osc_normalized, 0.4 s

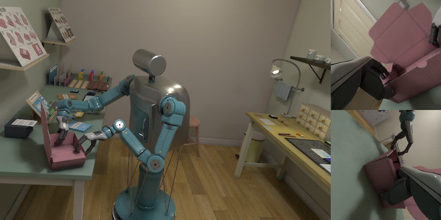R 599 -110 827, 46 13 -88, -3 99 13, 10, tips 16 39 122, 22 65 125, 4 63 126. L 530 107 871, 52 3 -86, -84 -15 -52, 39, tips 15 -20 124, 21 -76 125, 4 -72 123. Base. Camera 912 1225 1570, -57 -74 -34, -81 56 16

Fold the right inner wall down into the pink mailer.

[-0.002, -0.005, 0.004, 0.100, -0.105, 0.042, 0.99, 0.001, 0.015, -0.013, -0.004, -0.019, -0.015, -0.001, -0.018, -0.009, -0.003, -0.001, 0.000, 0.000, 0.000, 0.000, 0.08, 0.000, 0.011, -0.002, 0.000, 0.000, 0.000, 0.001, -0.018, 0.008, 0.000, 0.000, 0.000]
